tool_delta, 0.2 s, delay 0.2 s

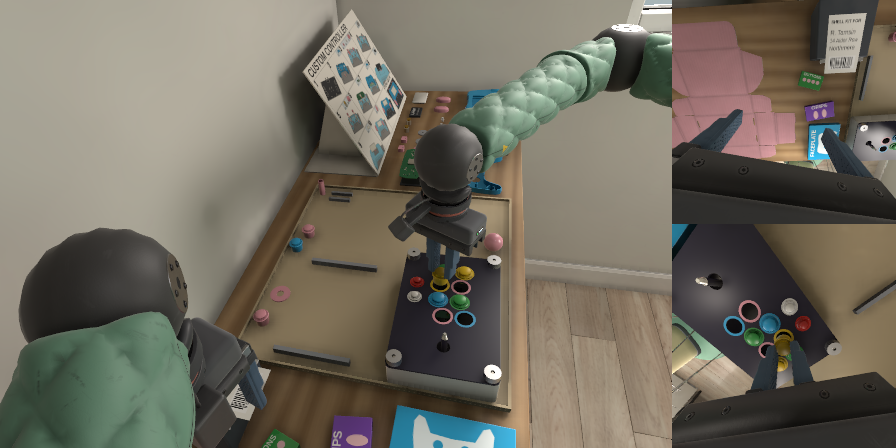R 110 551 516, 0 100 0, -74 0 67, 18. L -158 404 177, 0 100 0, 53 0 85, 110. Base. Camera 1447, -7 65 76, 99 11 0

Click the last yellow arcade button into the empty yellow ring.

R500500509500500500482 L500500500 B500500500
